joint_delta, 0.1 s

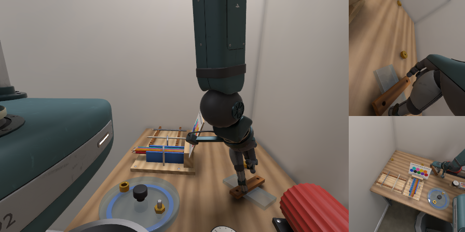R joints -39 43 129 -34 -24, 427 296 921, 25 -11 -96, 53 85 4, 51, tips 15 2 125, 15 92 125, 6 43 74. Torso joints 761. Base. Camera 256 -100 1184, -4 97 -25, 100 5 0

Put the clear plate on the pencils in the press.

R508490497524590501t500500500i500500500m500500500 B500500500
